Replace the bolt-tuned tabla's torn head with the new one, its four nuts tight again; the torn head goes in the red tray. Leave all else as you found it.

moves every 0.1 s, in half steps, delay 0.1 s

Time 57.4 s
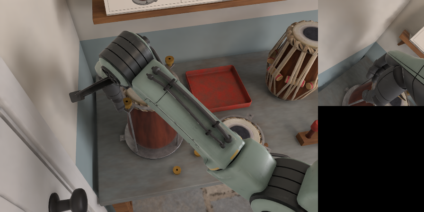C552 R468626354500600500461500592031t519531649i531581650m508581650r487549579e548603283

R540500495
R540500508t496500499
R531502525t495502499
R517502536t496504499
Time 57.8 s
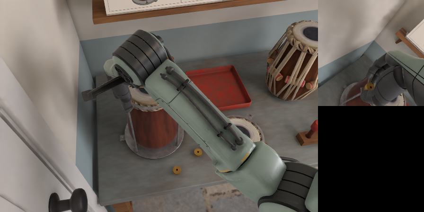C552 R475626354500600500461500592034t522528649i531581650m508581650r487549579e553605281

R494500537t498506499
R479500529
R470500511t501504499
R465498498t502502500
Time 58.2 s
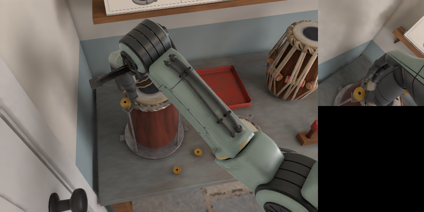C552 R475626361500600500461500592030t517532648i531581650m508581650r487549579e551603285

R470498482t504500500
R479502468t505497501
R496504462t505494501
R516502465t503493502
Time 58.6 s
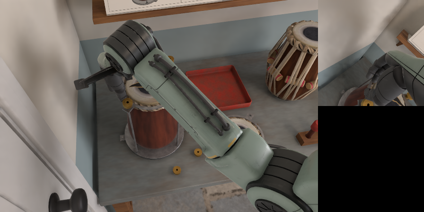C552 R469626359500600500461500592024t518538647i531581650m508581650r487549579e548602285

R535500477t500493501
R547500487t498494501
R531498491t495496501
R507498487
